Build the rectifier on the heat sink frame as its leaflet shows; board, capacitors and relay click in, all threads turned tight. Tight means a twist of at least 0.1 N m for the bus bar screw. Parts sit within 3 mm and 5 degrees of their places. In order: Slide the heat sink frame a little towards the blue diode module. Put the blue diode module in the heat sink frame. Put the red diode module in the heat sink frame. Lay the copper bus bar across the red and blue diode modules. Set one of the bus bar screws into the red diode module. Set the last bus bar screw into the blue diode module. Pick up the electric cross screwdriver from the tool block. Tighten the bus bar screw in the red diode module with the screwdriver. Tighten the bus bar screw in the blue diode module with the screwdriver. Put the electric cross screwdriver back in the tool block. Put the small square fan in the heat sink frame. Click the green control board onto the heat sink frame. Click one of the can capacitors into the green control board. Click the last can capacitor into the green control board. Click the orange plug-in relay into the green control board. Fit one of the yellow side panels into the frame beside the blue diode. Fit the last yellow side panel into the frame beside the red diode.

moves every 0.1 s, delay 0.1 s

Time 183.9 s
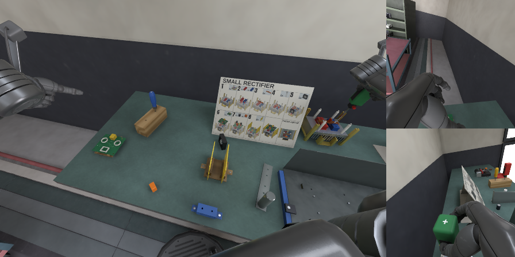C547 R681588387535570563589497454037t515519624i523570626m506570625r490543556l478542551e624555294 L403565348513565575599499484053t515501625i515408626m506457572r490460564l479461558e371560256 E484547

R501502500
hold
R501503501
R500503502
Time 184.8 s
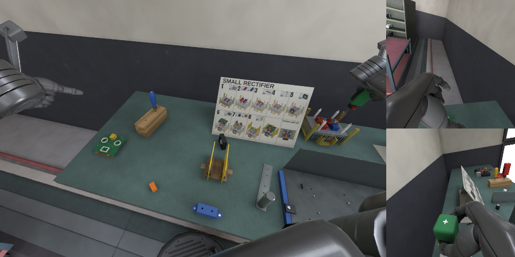C547 R681588386535570563589497454037t515519624i523570626m506570625r490543556l478542551e625555293 L403565348513565575599499484053t515501625i515408626m506457572r490460564l479461558e371560256 E484547

Rt500523494i500491498m500488496
hold
hold
hold
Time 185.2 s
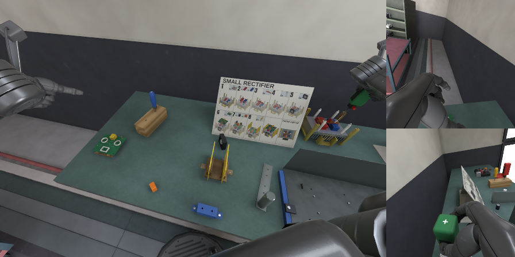C547 R681588386535570562589497454037t515519624i524570626m507571625r490543556l478542551e625555293 L403565348513565575599499484053t515501625i515408626m506457572r490460564l479461558e371560256 E484547

R502504502
R502505502
R502505503
R502504503
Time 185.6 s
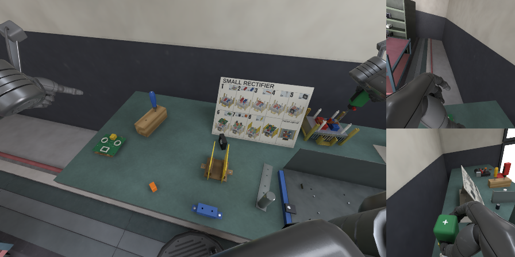C547 R681589386535570563589497454037t514519624i524570626m507571625r490543556l478542551e625555293 L403565348513565575599499484053t515501625i515408626m506457572r490460564l479461558e371560256 E484547

R501504503
R501505503
hold
R502505502
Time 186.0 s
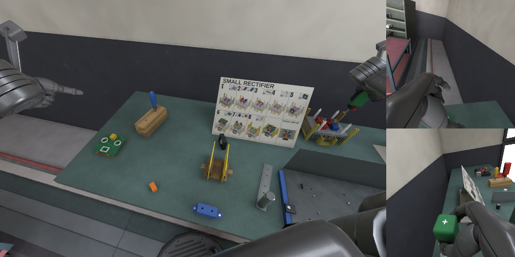C547 R681589387535570563589497454037t515519624i524570626m507571625r490543556l478542551e625555294 L403565348513565575599499484053t515501625i515408626m506457572r490460564l479461558e371560257 E484547

hold
hold
hold
hold
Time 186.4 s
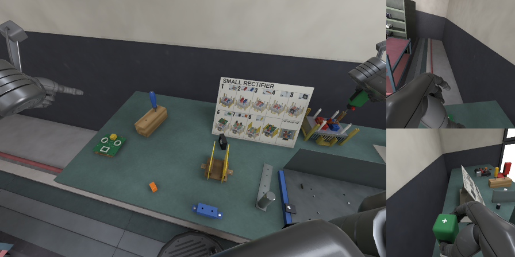C547 R681589386535570563589497454037t516519624i524571626m507571625r490543556l478542551e625555294 L403565348513565575599499484053t515501625i515408626m506457572r490460564l479461558e372560257 E484547

hold
hold
hold
hold
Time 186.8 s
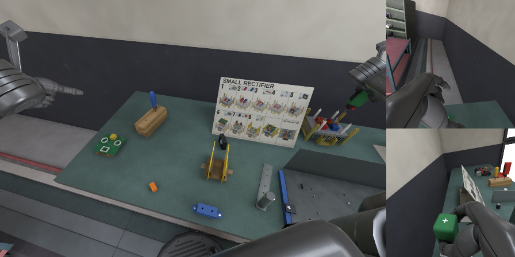C547 R681589386535570563589497454037t516519624i524571626m507571625r490543556l478542551e625555294 L403565348513565575599499484053t515501625i515408626m506457572r490460564l479461558e372560257 E484547

hold
hold
hold
hold
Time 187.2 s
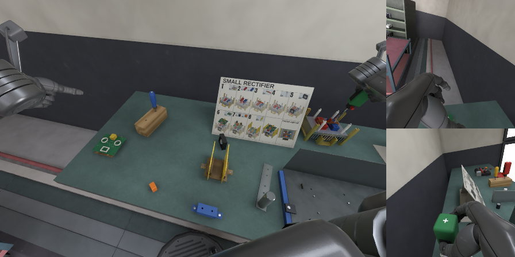C547 R681589386535570563589497454037t516519624i524571626m507571625r490543556l478542551e625555294 L403565348513565575599499484053t515501625i515408626m506457572r490460564l479461558e372560257 E484547

hold
hold
hold
hold
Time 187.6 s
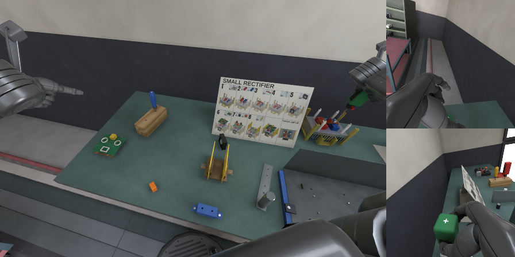C547 R681589386535570563589497454037t516519624i524571626m507571626r490543556l478542551e625555294 L403565348513565575599499484053t515501625i515408626m506457572r490460564l479461558e371560257 E484547

hold
hold
hold
hold
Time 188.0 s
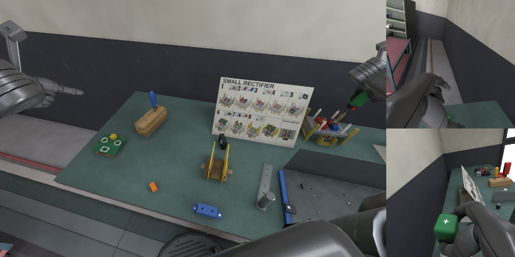C547 R681589386535570563589497454037t516519624i524571626m507571626r490543556l478542551e625555294 L403565348513565575599499484053t515501625i515408626m506457572r490460564l479461558e371560257 E484547

hold
hold
hold
hold
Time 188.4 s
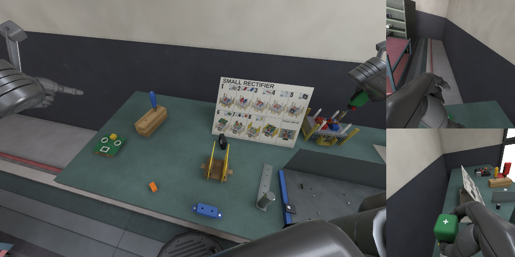C547 R681589386535570563589497454037t515519624i524570625m507571626r490543556l478542551e625555294 L403565348512565575599499484053t515501625i515408626m506457572r490460564l479461558e372560257 E484547

hold
hold
hold
hold
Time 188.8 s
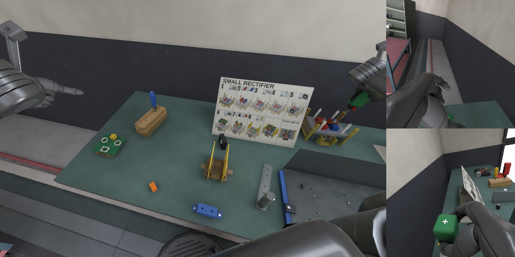C547 R681589386535570563589497454037t515519624i524571625m507571626r490543556l478542551e625555294 L403565348513565575599499484053t515501625i515408626m506457572r490460564l479461558e372560257 E484547

hold
hold
hold
hold
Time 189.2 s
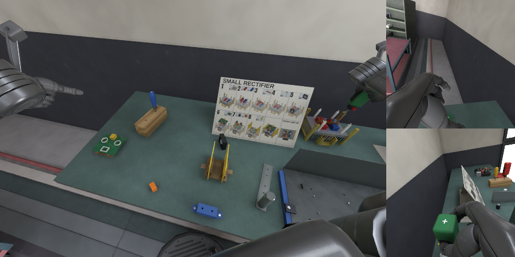C547 R681589386535570563589497454037t515519624i524571626m507571626r490543556l478542551e625555294 L403565348513565575599499484053t515501625i515408626m506457572r490460564l479461558e372560257 E484547

hold
hold
hold
hold
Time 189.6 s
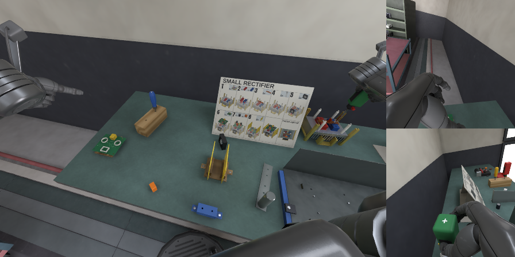C547 R681589386535570563589497454037t516519624i524571626m507571626r490543556l478542551e625555294 L403565348513565575599499484053t515501625i515408626m506457572r490460564l479461558e371560257 E484547

hold
R502503502500500500500
hold
hold
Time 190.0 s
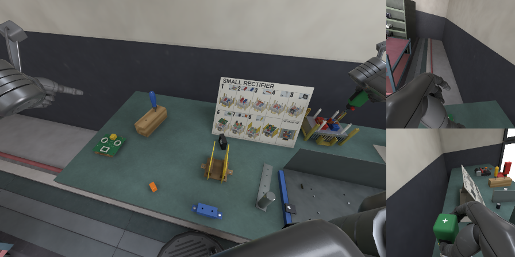C547 R681590386534570563589498454037t516519624i524571626m507571626r490543556l478542551e625555293 L403565348513565575599499484053t515501625i515408626m506457572r490460564l479461558e371560257 E484547

hold
hold
hold
hold
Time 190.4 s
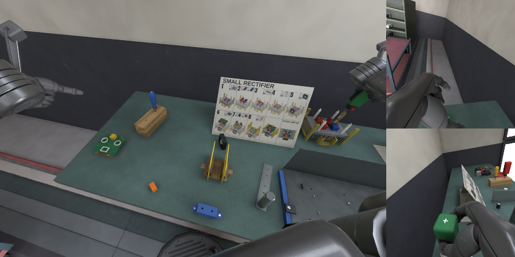C547 R681590386534570563589498454037t516519624i524571626m507571626r490543556l478542551e625555293 L403565348513565575599499484053t515501625i515408626m506457572r490460564l479461558e371560256 E484547

R502501502
R502500502
R503500502
R504500501
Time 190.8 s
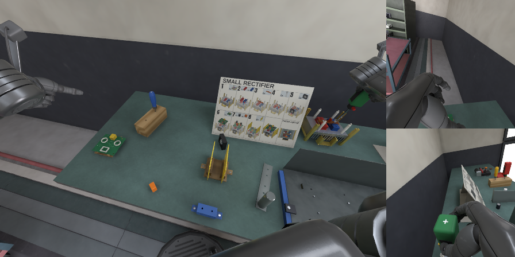C547 R681589386534570563589497454037t515519624i524571626m507571626r490543556l478542551e624555293 L403565348512565575599499484053t515501625i515408626m506457572r490460564l479461558e371560256 E484547

R504501500t503522495m498487495
hold
hold
R501502502
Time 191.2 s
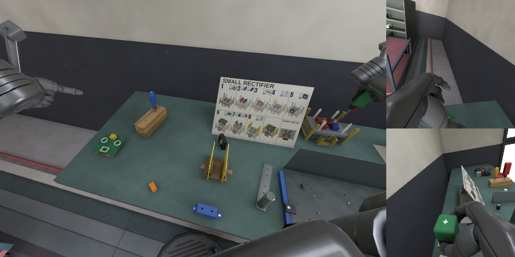C547 R682589386535570563589497454037t515519624i524571626m506571625r490543556l478542551e625555293 L403565348513565575599499484053t515501625i515408626m506457572r490460564l479461558e371560256 E484547

hold
hold
R500501503
R499500505
R498501506
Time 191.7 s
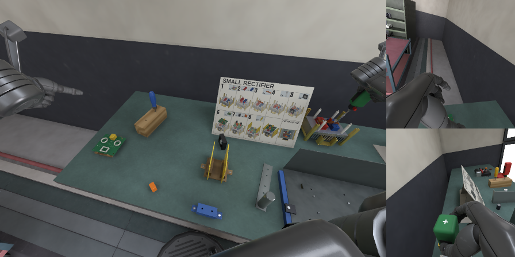C547 R682589386535570563589497454037t515519624i524571626m506571625r490543556l478542551e625555293 L403565348512565575599499484053t515501625i515408626m506457572r490460564l479461558e371560256 E484547

hold
R500502503
hold
hold
hold
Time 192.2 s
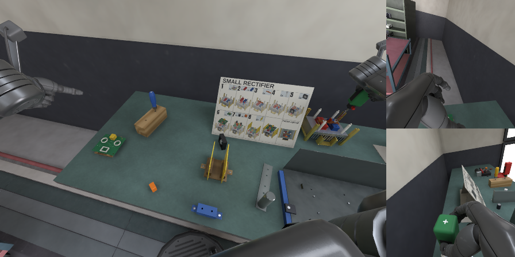C547 R681589387535570563589497454037t515519624i524571626m506571625r490543556l478542551e624555294 L403565348513565575599499484053t515501625i515408626m506457572r490460564l479461558e371560256 E484547

R501503502
R501504501
R501505501
R501506502
R501508502
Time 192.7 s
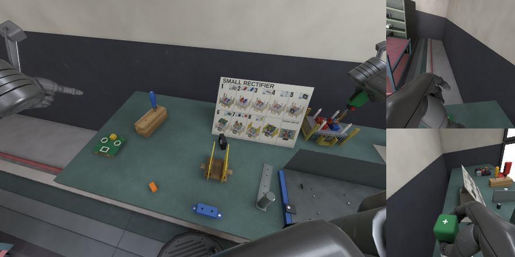C547 R681590387535570563589497454037t515519624i524571626m506571625r490543556l478542551e624555294 L403565348512565575599499484053t515501625i515408626m506457572r490460564l479461558e371560256 E484547

R502510502
R502510503
R502511504
Rt499523495m500488496
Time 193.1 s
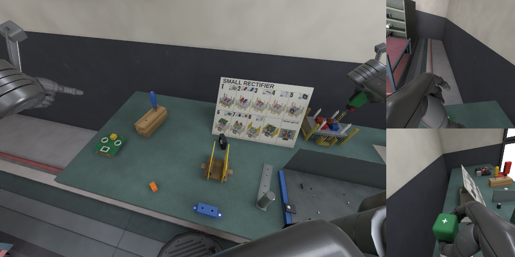C547 R681590387535569563589497454037t517519624i524570625m506570625r490543556l478542551e625555295 L403565348513565575599499484053t515501625i515408626m506457572r490460564l479461558e372560257 E484547

hold
hold
R502510503
hold
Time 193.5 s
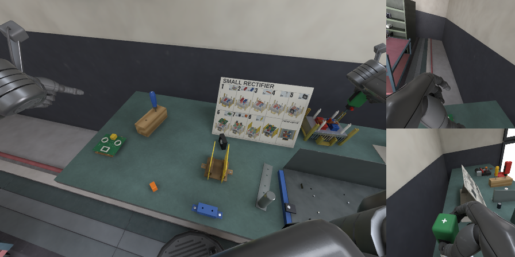C547 R681591387535569563589497454037t518519624i524570625m507570625r490543556l478542551e625556295 L403565349513565575599499484053t515501625i515408626m506457572r490460564l479461558e372560258 E484547

Rt497523495
R502510503
hold
hold
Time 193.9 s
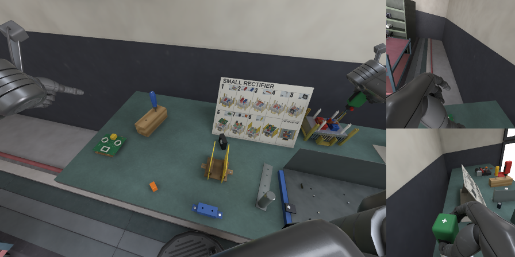C547 R681591387535569563589497454037t517519624i524570625m507570625r490543556l478542551e625556295 L403565349513565575599499484053t515501625i515408626m506457572r490460564l479461558e372560258 E484547

hold
R502510503
hold
hold
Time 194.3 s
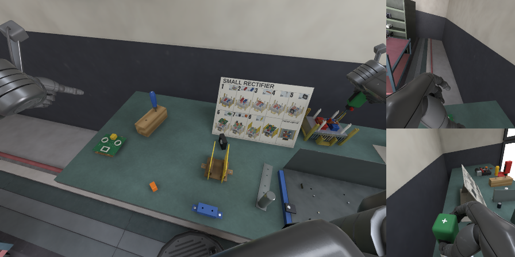C547 R681591387535569563589497454037t517519624i524570625m507570625r490543556l478542551e625556295 L403565349513565575599499484053t515501625i515408626m506457572r490460564l479461558e372560258 E484547

hold
hold
R501510503
Rt496523495m499489497
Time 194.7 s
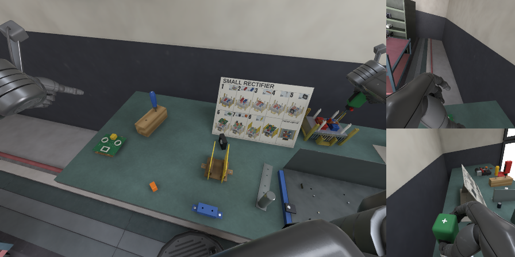C547 R681591387535569563589497454037t517519624i524570625m507570625r490543556l478542551e624556295 L403565349513565575599499484053t515501625i515408626m506457572r490460564l479461558e372560257 E484547

hold
hold
hold
Rt504521496m498484494
